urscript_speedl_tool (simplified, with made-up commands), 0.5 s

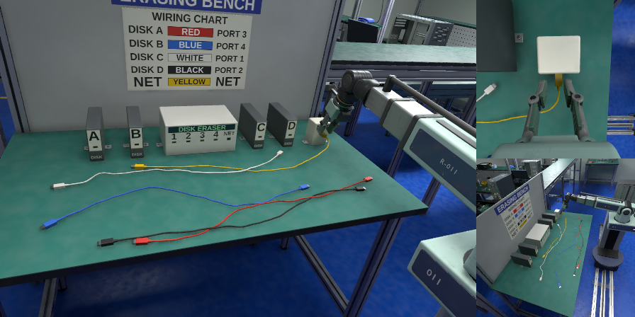R 371 482 1098, -13 92 38, 94 0 34, 30. Base. Camera 1364, 5 50 86, 100 -10 0

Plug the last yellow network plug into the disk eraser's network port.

speedl(in_tool([-0.002, -0.222, -0.029, 0.19, 0.03, -0.43]), a=5)
rq_move(175)
set_base([0.000, 0.000, 0.000])
